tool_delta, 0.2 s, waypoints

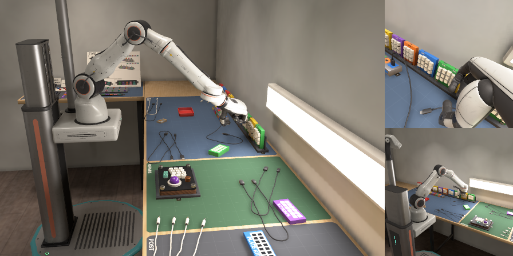R 207 584 1640, 3 92 38, 91 -19 38, 11, tips 24 44 155, 25 90 156, 9 62 105, -14 57 93, -30 55 84. Base. Camera 659, 0 35 94, 100 -1 0

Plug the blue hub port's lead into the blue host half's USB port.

R495497503514491491501t501500499i500500500m500500500r500500499l500500500 B500500500
